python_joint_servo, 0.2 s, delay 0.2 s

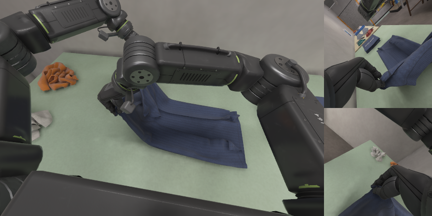R joints 88 4 -79 110 79 -67 22, 324 180 1026, 0 0 -100, 7 100 0, 0, tips 11 35 104, 19 45 106, 3 44 107, -11 38 102, -23 40 92. L joints 104 40 -103 73 135 -72 -67, 564 158 1027, 0 -1 -100, 7 100 -1, 1, tips 13 -30 105, 18 -44 106, 2 -44 105, -11 -39 103, -23 -40 92. Torso joints 690. Base. Head 9 54. Camera 126 12 1350, 57 9 -81, 15 -99 0
right.servo_j([1.541, 0.062, -1.373, 1.915, 1.379, -1.162, 0.380])
right.gripper.move(0.000)
right.move_thumb(0.011, 0.035, 0.104)
right.move_index(0.019, 0.045, 0.106)
right.move_middle(0.003, 0.044, 0.107)
right.move_ring(-0.011, 0.038, 0.102)
right.move_little(-0.023, 0.040, 0.092)
left.servo_j([1.811, 0.697, -1.799, 1.281, 2.362, -1.264, -1.177])
left.gripper.move(0.001)
left.move_thumb(0.013, -0.030, 0.105)
left.move_index(0.018, -0.044, 0.106)
left.move_middle(0.002, -0.044, 0.105)
left.move_ring(-0.011, -0.039, 0.103)
left.move_little(-0.023, -0.040, 0.092)
torso.move(0.690)
base.move(0.000, 0.000, 0.000)
head.move(0.150, 0.948)

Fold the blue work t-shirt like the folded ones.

right.servo_j([1.542, 0.049, -1.374, 1.906, 1.375, -1.160, 0.383])
right.move_thumb(0.018, 0.069, 0.082)
right.move_index(0.015, 0.019, 0.092)
right.move_middle(0.005, 0.029, 0.098)
right.move_ring(-0.010, 0.039, 0.102)
left.servo_j([1.810, 0.704, -1.797, 1.281, 2.361, -1.270, -1.182])
left.gripper.move(0.000)
left.move_thumb(0.018, -0.071, 0.080)
left.move_index(0.015, -0.019, 0.092)
left.move_middle(0.004, -0.033, 0.099)
left.move_ring(-0.011, -0.038, 0.103)
base.move(0.000, -0.001, 0.000)
